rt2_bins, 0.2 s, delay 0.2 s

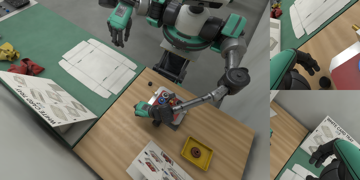R 468 -179 359, 0 0 -100, 100 -1 0, 23, tips 15 28 124, 24 66 126, 6 66 125, -10 40 66, -21 39 60. L 586 17 46, 0 1 -100, 8 100 1, 36, tips 15 -21 124, 24 -72 125, 6 -72 125, -10 -40 66, -21 -39 59. Base. Camera 842 97 766, -43 -24 -87, -53 85 3

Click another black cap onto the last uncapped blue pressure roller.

0 128 128 128 128 128 128 194 128 128 128 128 128 128 128 128 128 128 128 128 128 128 128 128 127 115 128 128 128 169 128 126 128 128 130 128 128 130 128 128 128 128 128 128 128 128 128 128
